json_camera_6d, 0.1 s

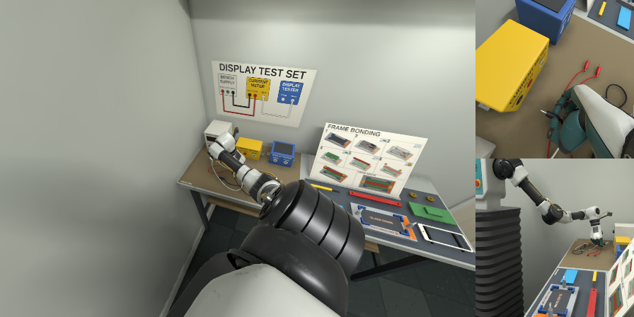R -18 23 925, -30 33 89, 87 49 11, 0, tips 17 36 106, 19 56 108, 6 45 63, -10 43 56, -22 42 51. Base. Head -55 46. Camera 706, 0 -69 -72
{"arm": {"position": [-0.018, 0.023, 0.925], "rotation": [0.397, -0.808, 0.437, 0.866, 0.487, 0.114], "gripper": 0.000, "thumb": [0.017, 0.036, 0.106], "index": [0.019, 0.056, 0.108], "middle": [0.006, 0.045, 0.063], "ring": [-0.010, 0.043, 0.056], "little": [-0.022, 0.042, 0.051]}, "base": [0.000, 0.000, 0.000], "head": [-0.962, 0.801]}

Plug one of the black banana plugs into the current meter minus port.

{"arm": {"position": [-0.010, 0.005, 0.939], "rotation": [0.397, -0.808, 0.436, 0.866, 0.487, 0.114], "gripper": 0.000, "thumb": [0.019, 0.051, 0.097], "index": [0.022, 0.041, 0.097], "middle": [0.006, 0.045, 0.063], "ring": [-0.010, 0.043, 0.056], "little": [-0.021, 0.042, 0.051]}, "base": [0.000, 0.000, 0.000], "head": [-0.961, 0.801]}
